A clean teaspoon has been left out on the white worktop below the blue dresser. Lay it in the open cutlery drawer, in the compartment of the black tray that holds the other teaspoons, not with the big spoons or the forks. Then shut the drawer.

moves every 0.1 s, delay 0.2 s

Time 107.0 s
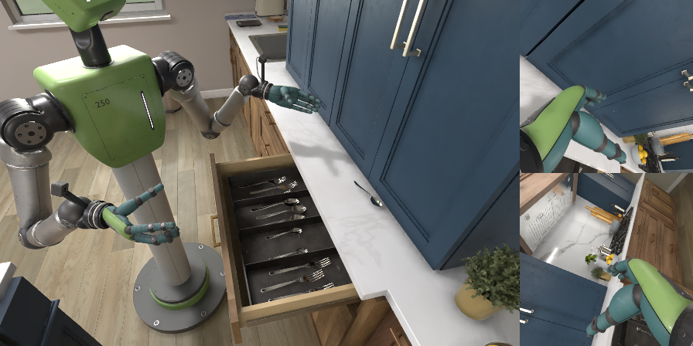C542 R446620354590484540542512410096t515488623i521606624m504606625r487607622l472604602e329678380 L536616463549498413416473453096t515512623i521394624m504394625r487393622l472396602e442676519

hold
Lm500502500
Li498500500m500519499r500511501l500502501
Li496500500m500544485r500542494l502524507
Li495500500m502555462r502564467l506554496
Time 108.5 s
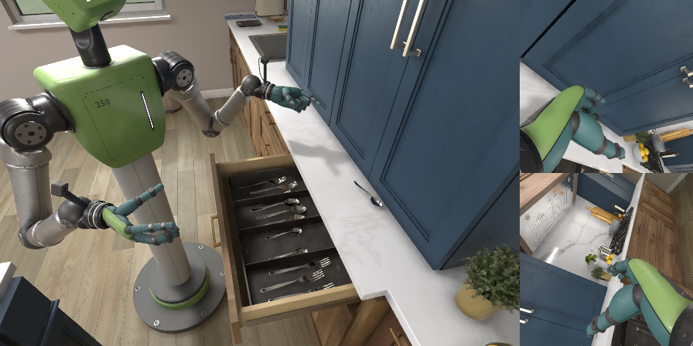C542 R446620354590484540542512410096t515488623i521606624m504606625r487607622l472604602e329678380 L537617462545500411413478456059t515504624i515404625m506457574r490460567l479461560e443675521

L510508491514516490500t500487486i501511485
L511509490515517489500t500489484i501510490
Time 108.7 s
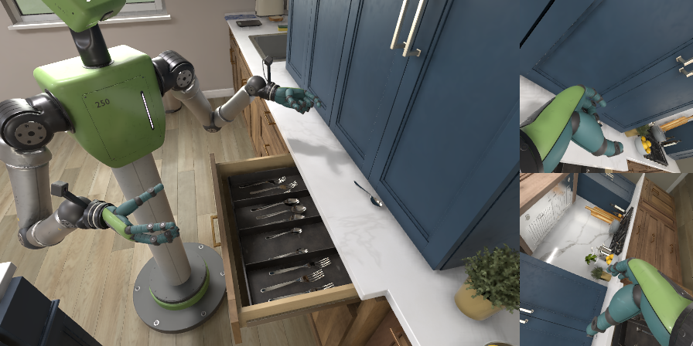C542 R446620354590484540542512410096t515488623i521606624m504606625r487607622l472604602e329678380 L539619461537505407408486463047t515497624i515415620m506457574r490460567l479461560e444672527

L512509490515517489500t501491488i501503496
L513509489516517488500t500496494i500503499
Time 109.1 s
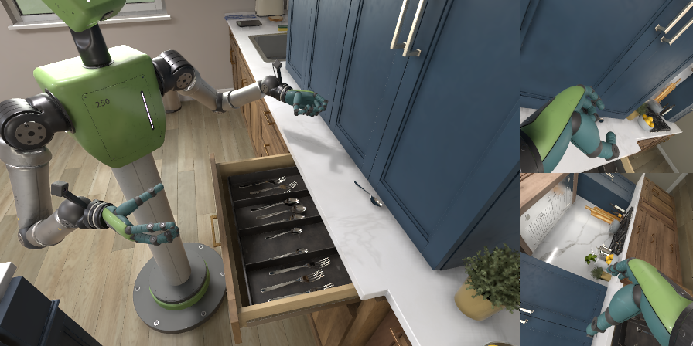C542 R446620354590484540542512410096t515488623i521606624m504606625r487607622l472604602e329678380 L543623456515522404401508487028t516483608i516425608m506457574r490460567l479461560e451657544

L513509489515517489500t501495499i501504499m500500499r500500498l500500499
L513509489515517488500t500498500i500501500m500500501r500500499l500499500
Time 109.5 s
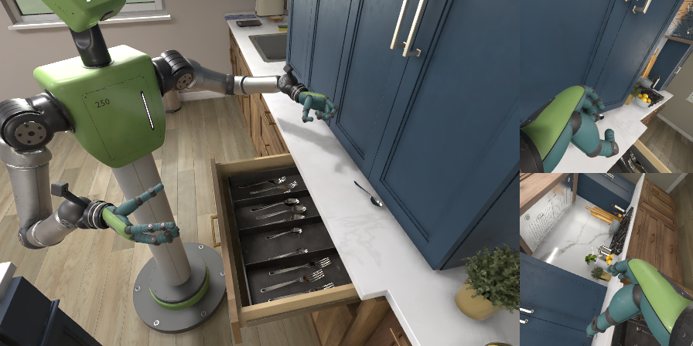C542 R446620354590484540542512410096t515488623i521606624m504606625r487607622l472604602e330678380 L549628452496543410404524516022t516479606i517428607m506457574r490460566l479461559e464640552

L513510489513515484500t500501500i500501500m500499500r500500501l500501500
L513510489513515483500t501501500i500497500m500500501r500500501
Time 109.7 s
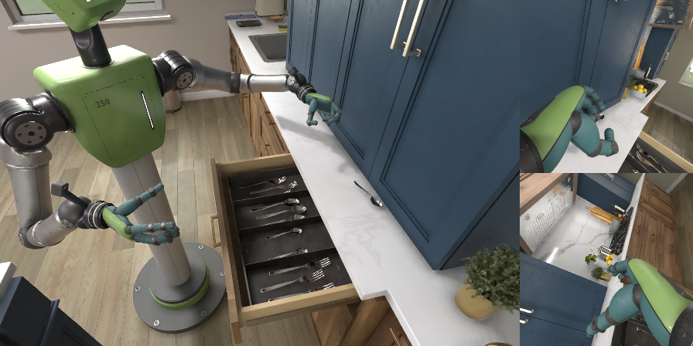C542 R446620354590484540542512410096t515488623i521606624m504606625r487607622l472604602e330678380 L552631449489555417412533534019t516477606i517430607m506457573r490460565l479460559e473636549

L513511488513514482500l500500501
L513510488512514482500
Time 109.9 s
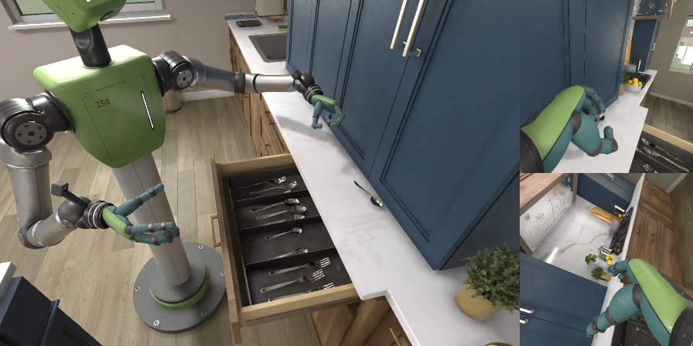C542 R446620354590484540542512410096t515488623i521606624m504606625r487607622l472604602e330678380 L554633447488562422418538543018t516477606i517432607m506456573r490460565l479461559e476635547

L513511488512514482500
L513511489512514482500
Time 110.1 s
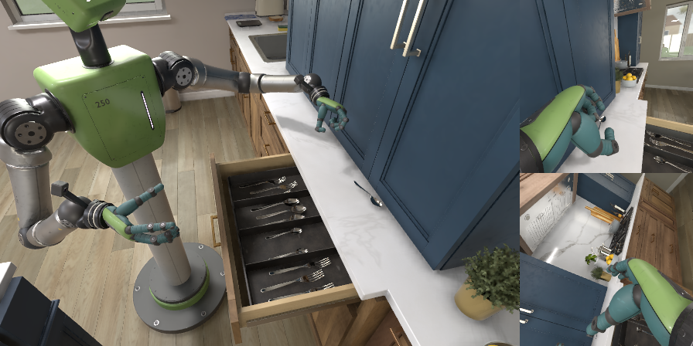C542 R446620354590484540542512410096t515488623i521606624m504606625r487607622l472604602e330678380 L557636445489571430429543555021t517478606i517428607m506457574r490460566l479461559e481634544

L512512488512514481500
L512511488512513482500
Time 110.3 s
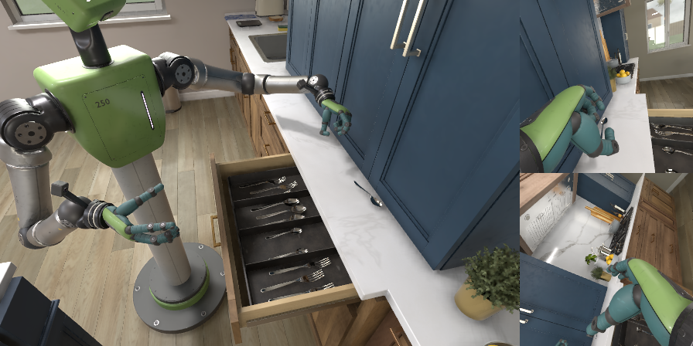C542 R446620354590484540542512410096t515488623i521606624m504606625r487607622l472604602e330678380 L560638443491578438442547567021t517478606i517427607m506457574r490460566l479461559e485633539

L513512488513513482500
L512512488512513482500
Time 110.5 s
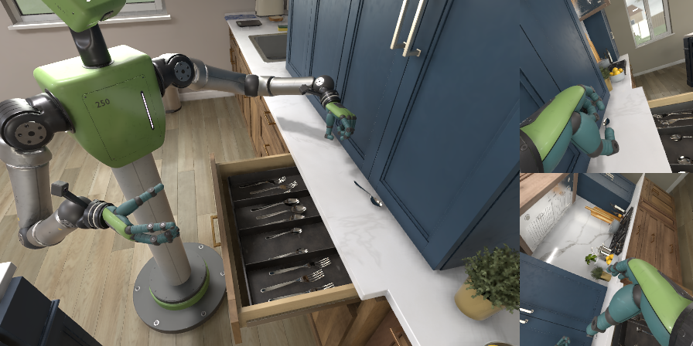C542 R446620354590484540542512410096t515488623i521606624m504606625r487607622l472604602e330678380 L563641440496584446456547576022t517478606i517427607m506457574r490460566l479461559e489633535

L512513487512512481500
L512513487512511480500
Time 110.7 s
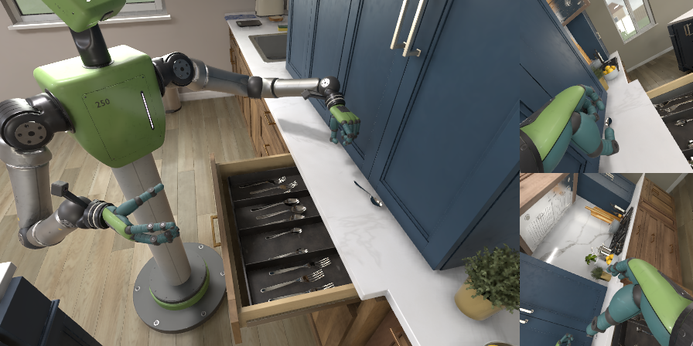C542 R446620354590484540542512410096t515488623i521606624m504606625r487607622l472604602e330678380 L566645437505590456474544586022t517478606i517427607m506457574r490460566l479461559e495633527

L513513487513510480500
L512514487512509480500
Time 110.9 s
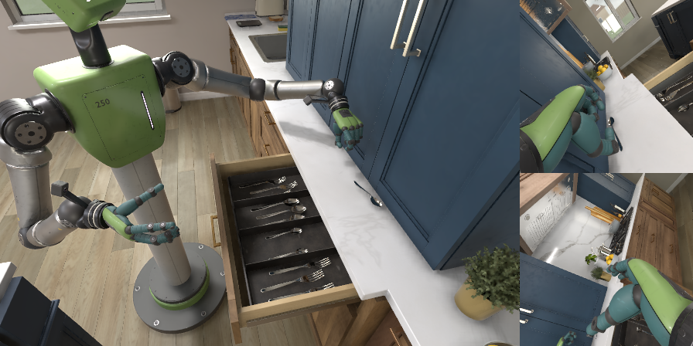C542 R446620354590484540542512410096t515488623i521606624m504606625r487607622l472604602e330678380 L569647435512592462484540590022t517478606i517427607m506457574r490460566l479461559e496633525

L513515486512510480500
L514516485512510480500
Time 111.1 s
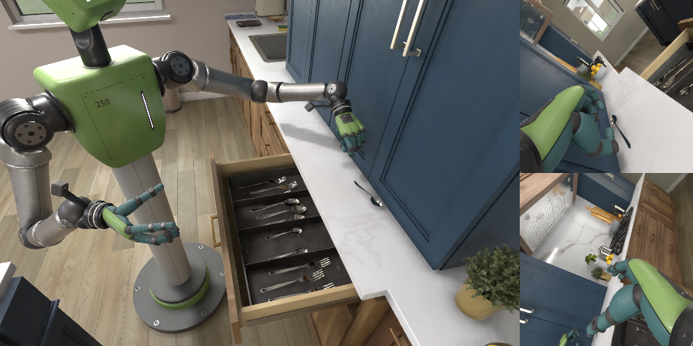C542 R446620354590484540542512410096t515488623i521606624m504606625r487607622l472604602e330678380 L572650433523592469497533595022t517478606i517427607m506457574r490460566l479461559e498633521

L515518484512509481500
L518521483511508482500
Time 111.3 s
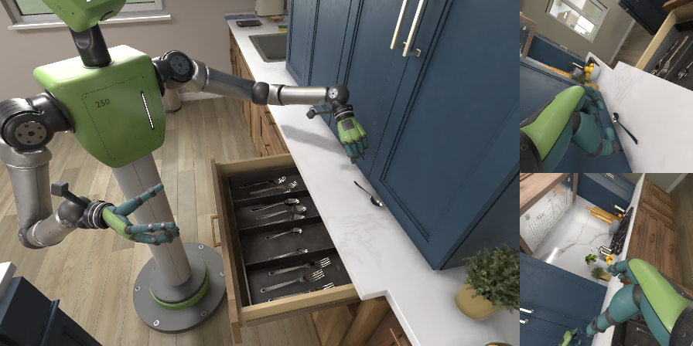C542 R446620354590484540542512410096t515488623i521606624m504606625r487607622l472604602e330678380 L575653430534591475509524597022t517478606i517427607m506457574r490460566l479461559e500633517

L520522482509507484500
L518520484507506488500
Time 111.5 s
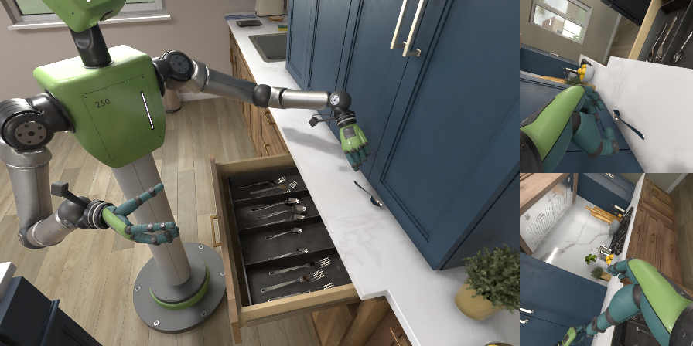C542 R446620354590484540542512410096t515488623i521606624m504606625r487607622l472604602e330678380 L579657426545587480518513598022t517478606i517427607m506457574r490460566l479461559e501634513

L513516488505504492500
L509509492503502495500
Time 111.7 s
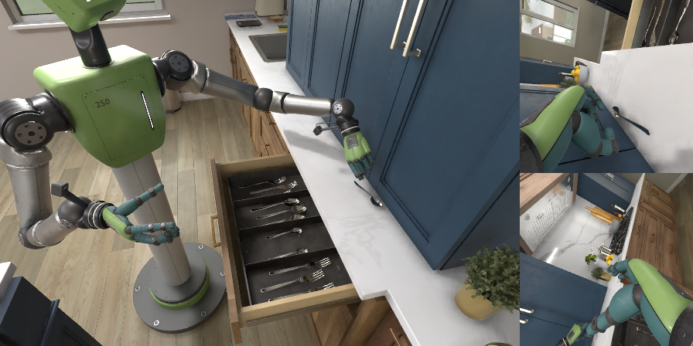C542 R446620354590484540542512410096t515488623i521606624m504606625r487607622l472604602e330678380 L583662422554583483524505597022t517478606i517427607m506457574r490460566l479461559e502635507

hold
L501500500
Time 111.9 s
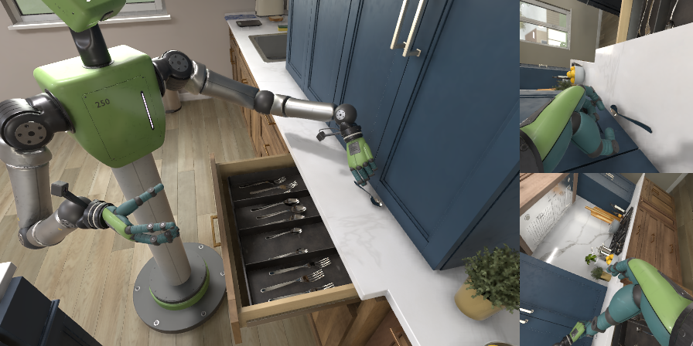C542 R446620354590484540542512410096t515488623i521606624m504606625r487607622l472604602e330678380 L586665420557580484527500596022t517478606i517427607m506457574r490460566l479461559e503636503

hold
hold
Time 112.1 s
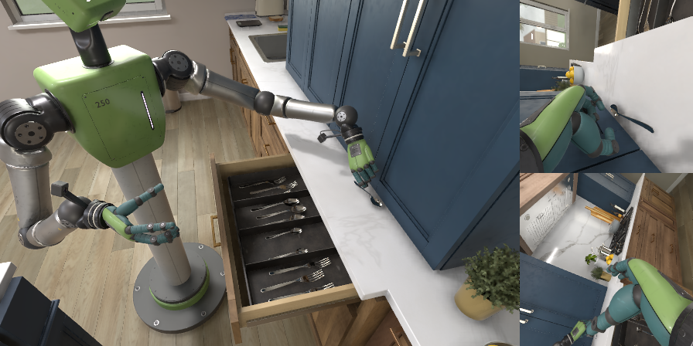C542 R446620354590484540542512410096t515488623i521606624m504606625r487607622l472604602e330678380 L587665420558580484527499596022t517478606i517427607m506457574r490460566l479461559e503636502

L501504500
L503511499500499500500
L506518497
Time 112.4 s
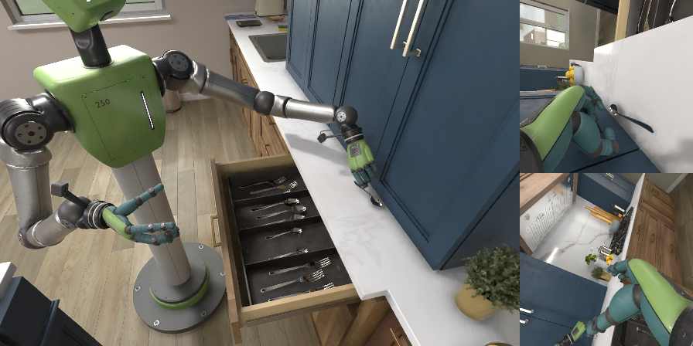C542 R446620354590484540542512410096t515488623i521606624m504606625r487607622l472604602e329678380 L587665420558580484527499596022t517478606i517427607m506457574r490460566l479461559e503636501

L507522497499499500500
L506522497
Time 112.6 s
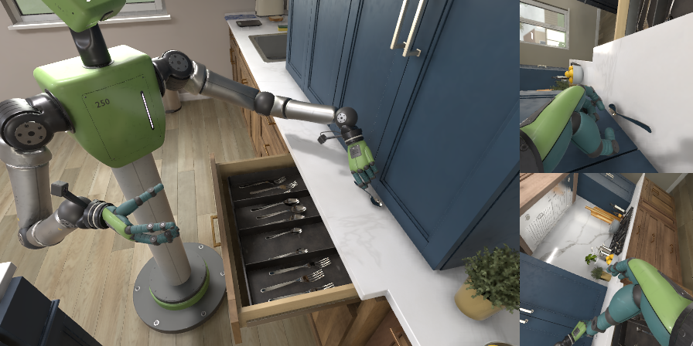C542 R446620354590484540542512410096t515488623i521606624m504606625r487607622l472604602e329678380 L587667420558580485526499596022t517478606i517427607m506457574r490460566l479461559e503636501

L504519499500499500500
L502515499
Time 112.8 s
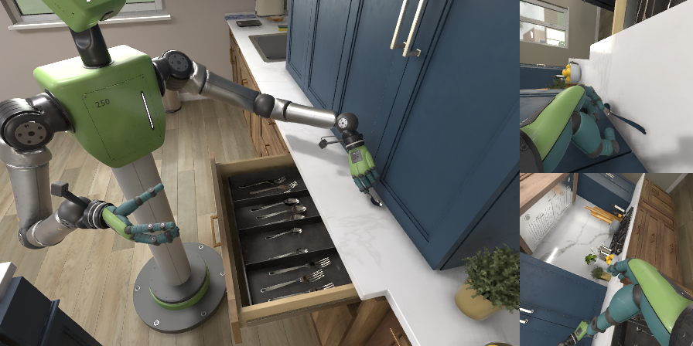C542 R446620354590484540542512410096t515488623i521606624m504606625r487607622l472604602e329678380 L589672419558580484526500597022t517478606i517427607m506457574r490460566l479461559e503638499

L501512500
L500507500
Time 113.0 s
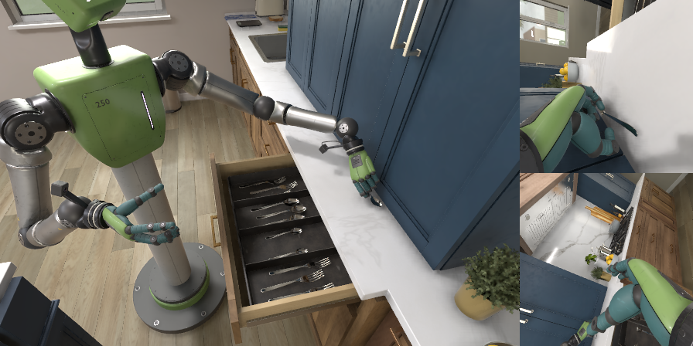C542 R446620354590484540542512410096t515488623i521606624m504606625r487607622l472604602e330678380 L590676418558580485525500597022t517478606i517427607m506457574r490460566l479461559e502639497

L500503500
Li500500501
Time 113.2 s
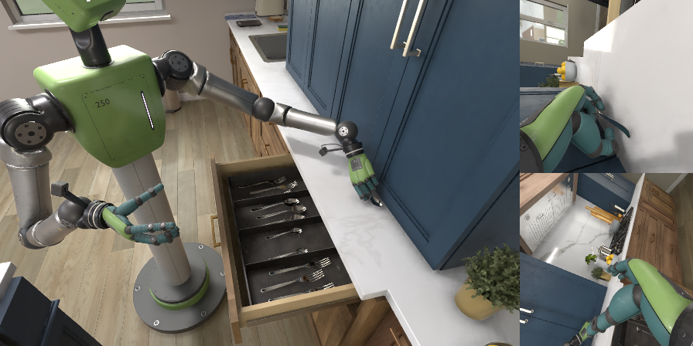C542 R446620354590484540542512410096t515488623i521606624m504606625r487607622l472604602e330678380 L590679419558580485525500597021t517478606i517427607m506457574r490460566l479461559e502640496

Lt500501501
Lt500500501
L496501498t500495501i500504501
L490501496i500505500
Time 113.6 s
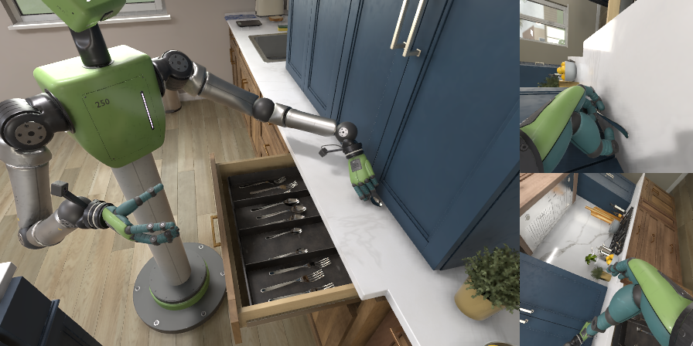C542 R446620354590484540542512410096t515488623i521606624m504606625r487607622l472604602e330678380 L590679419558580485525500597021t517478606i517428607m506457574r490460566l479461559e502640496

L484501494
L482501492i500504500
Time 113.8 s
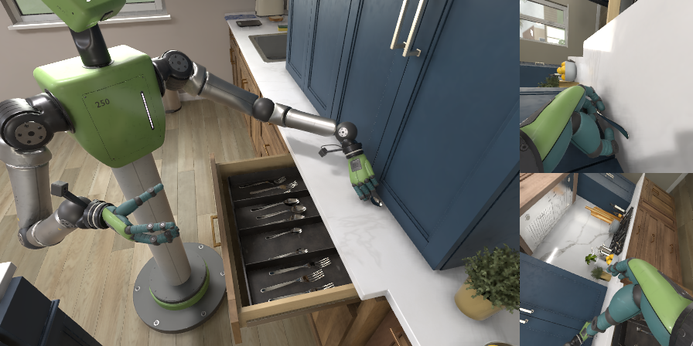C542 R446620354590484540542512410096t515488623i521606624m504606625r487607622l472604602e329678380 L589679418558580485525500597019t516476607i517430608m506457574r490460566l479461559e501641497

L483501488
L485500486t501498500e499501502
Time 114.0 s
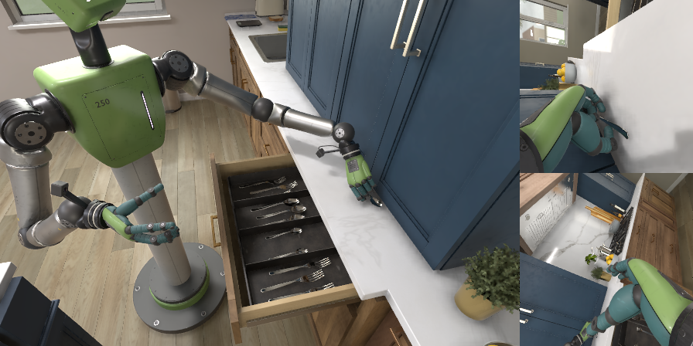C542 R446620354590484540542512410096t515488623i521606624m504606625r487607622l472604602e329678380 L586679417558580485525500597015t516474607i517432607m506457574r490460566l479461559e501641498

L487501485t501501499
L491501487t502492496i502509496m500500498r500500498l500500499
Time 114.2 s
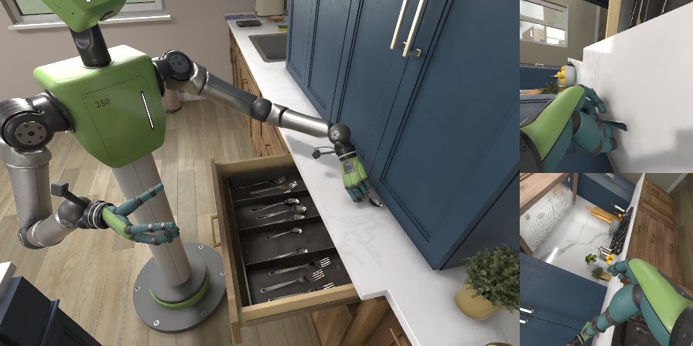C542 R446620354590484540542512410096t515488623i521606624m504606625r487607622l472604602e329678380 L583679415558580485525500597013t516473607i517434607m506457574r490460566l479461559e500642499

L494502491t502485493i503515492m500500497r500500497l501500497
L498503498m500500497
